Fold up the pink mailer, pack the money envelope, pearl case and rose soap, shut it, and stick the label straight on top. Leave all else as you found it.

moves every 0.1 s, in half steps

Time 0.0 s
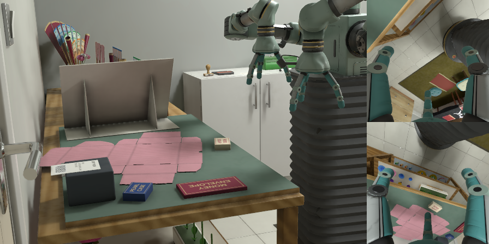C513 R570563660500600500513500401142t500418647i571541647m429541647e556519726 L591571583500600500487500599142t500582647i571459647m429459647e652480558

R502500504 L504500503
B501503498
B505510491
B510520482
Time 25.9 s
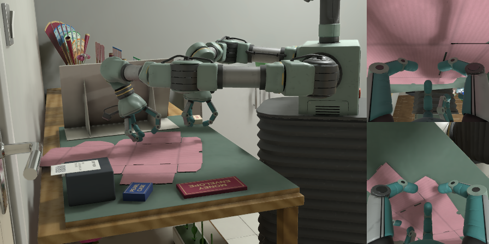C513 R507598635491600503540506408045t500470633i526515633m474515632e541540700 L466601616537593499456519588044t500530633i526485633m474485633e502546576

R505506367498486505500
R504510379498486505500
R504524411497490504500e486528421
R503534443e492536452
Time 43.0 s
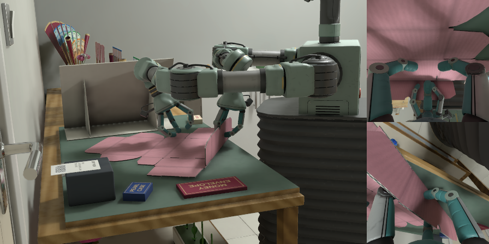C513 R533603617482598491524495403029t500470645i497500636m471517647e538545692 L494602630543589487483523596044t500530632i526485633m474485632e502552576

R536498503
R517496502500502500500
hold
hold
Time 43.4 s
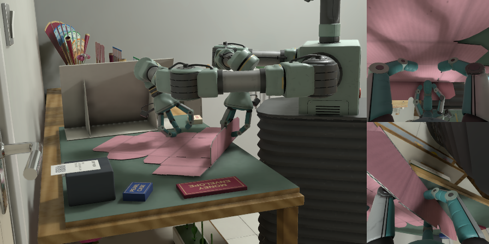C513 R537603617482598491522495403029t500470645i497500636m471517647e538545691 L494602631543589486483523596044t500530632i526485633m474485632e502552577

hold
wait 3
L500498500
hold
hold
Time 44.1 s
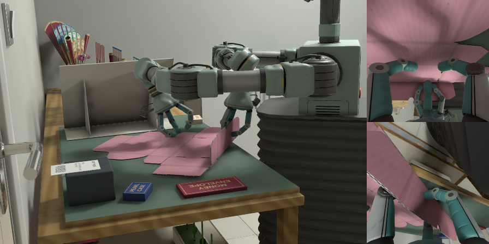C513 R537603617482598491522495403029t500470645i497500636m471517647e538545691 L494602631543589487483523596044t500530632i526485633m474485632e502552577

hold
hold
R500500500t500487501i503500496m496502494 L504508503
R498500501500502500500 L506518503500502500500
R498502501m497502495 L506530503500504500500
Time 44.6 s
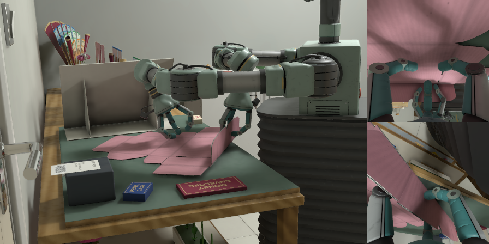C513 R537603617483598491521495402037t500459646i499500633m468518642e538545691 L494604631543589486484523596044t500530632i526485633m474485632e502552577

R496500502500502500500m501500494 L506532503
R496500502500502500500m503499494 L508534502500504500500
R496500502m503498494 L508530502
R498502501500502500500m504498496 L505522502
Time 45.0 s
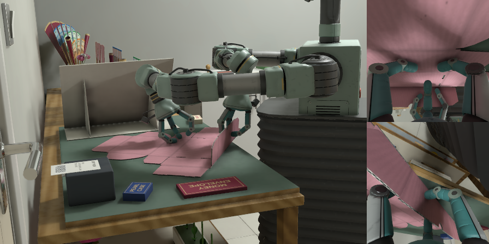C513 R536603617483598491520495402036t500457646i500501633m471517635e538545691 L494608631543589486485522596043t500529631i525484631m474485632e502555577

R496502502t500499500m504498497
R496502502500502500500t500480500m504498498 Lt500502503
R495502503t500473500 L506518499t500503503i502502502
R495502503500502500500t500477500i499499499m501499499 Li503503503
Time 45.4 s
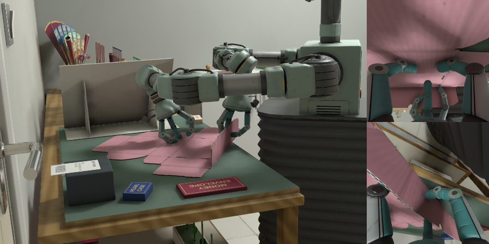C513 R536604617482598491520495402048t500435647i501501633m474515633e538546691 L494608632542590487485521597042t500528631i524483631m474485632e502556577

R495502503t500498501i492495493m508495496 Lt500504504
Rt500517502i486492486m515491491 Lt500505504i504503503
Rt500525501i482490481m520490488
Ri482490482m518492489 Lt500506505i505503504
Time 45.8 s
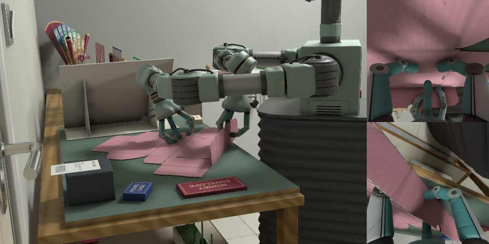C513 R535604617483598492519495402034t500451648i501498631m477508630e538546691 L494608632542590487485521597042t500528631i524484631m474485632e502556577

Rt500509500 Li506503504
Rm516496491 Lt500506505
R496494505t500500501i482492482 Lt500506505i507503504
R489476509497500495500m517497491 Lt500507505
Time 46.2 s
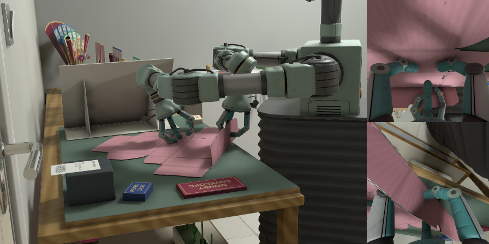C513 R536604617483598492519495402031t500456649i500498631m478507630e538546691 L494608631542590487485521597042t500529632i524485632m474485632e502556577

R481454511495500487500 Li508503504
R473436513491502480500t500501500i482492483m516497491
R468430516492502477500 Lt500507505i509503504
R461430517492502477500i481492482 Lt500508505
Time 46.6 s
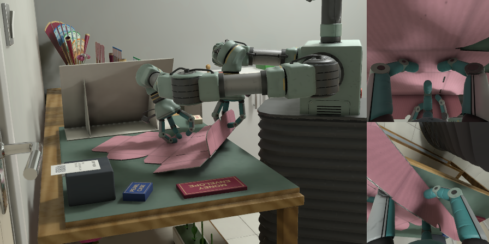C513 R533595618495599488518489402030t500455649i502499632m479507630e539543694 L494608631542590487484521596042t500529632i524485632m474485632e502556577

R458432519491500480500 Li510502503
R452434520491500480500i480491481m514497491 Li510502503
R445438521491502480500i480490480 Li511502504
R440444524491502480500
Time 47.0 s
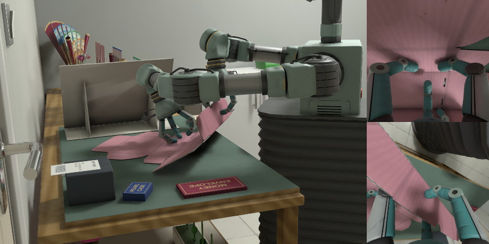C513 R527584620509598483516482403030t500455649i503500632m479507630e540539696 L494608631542590487484521596043t500530632i525486632m474485632e502556577

R438452525491502480500 Lt500508505
R450470521 Li510501504
R471490514m513498492 Lt500507505i510501504
R504520503502502512500
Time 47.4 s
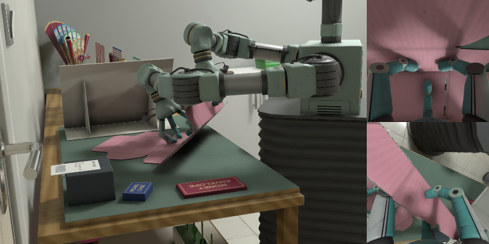C513 R522579622518596480515477404031t500455649i503500632m480507630e540535696 L494608632542590487485521597044t500531632i526486632m474485632e502555578

R533544493506502524500i479489480 L504518498
R550564486510502531500 L504490498i510500504
R551572485509502534500 L504458498
R543572488508502532500 L504426498
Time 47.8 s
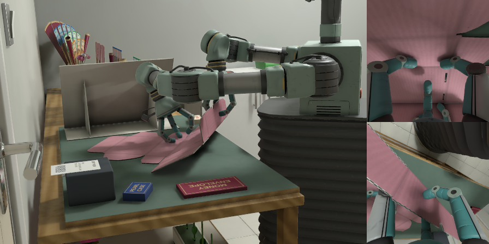C513 R528589620503599485517485403031t500455649i500495630m480504628e540539696 L494605631543589486485522596052t500536637i534486635m474485632e502554578

R542560488506500527500i482493484m513499493 L504406500t500499499i503500501
R539552488506500524500 L509422500t500494496i494499498
R534550491507500521500 L508454498t500494496i492499497
R526554493508500518500 Li493499497
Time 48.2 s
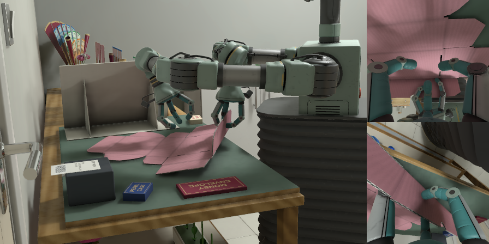C513 R533598618489599489519491402032t500455649i500495630m479503628e539543694 L495594631543589486486523596046t500531633i529485634m474485632e502545577

R520552496507500517500 Lt500499500
R514536497504500511500 Li498500499
Lt500500499
R504504500 Lt500500499
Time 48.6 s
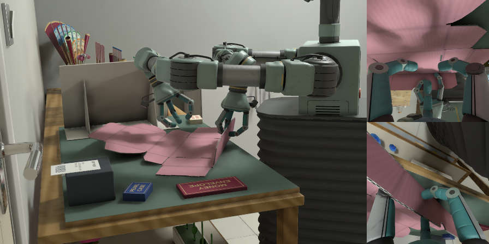C513 R535604617483598491519494402032t500455649i500495630m479503628e538545692 L495594631543589485486523596045t500530633i527485632m474485632e502545578

hold
hold
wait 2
R507498496500504500500
R510496490501506502500
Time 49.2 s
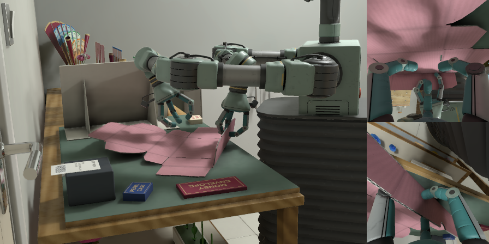C513 R535604617483598491518494402032t500455649i500495630m479503628e538545692 L495594631543589485486523596045t500531632i526485632m474485632e502545577

R516496484501510502500
R516496484500510500500
R514496488
hold
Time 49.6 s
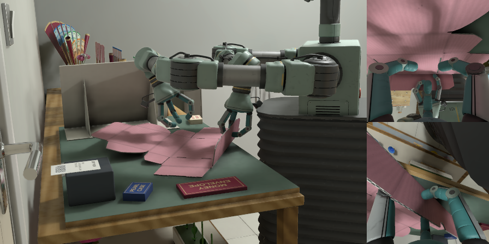C513 R537604614482598492513494401032t500455649i500495630m479503628e538545688 L495594631543589486486523596045t500531632i526485632m474485632e502545577

hold
hold
R498498508500496500500
R493496513500490500500 L500496496498498501500
R488494520500486500500 L482492467495482507500
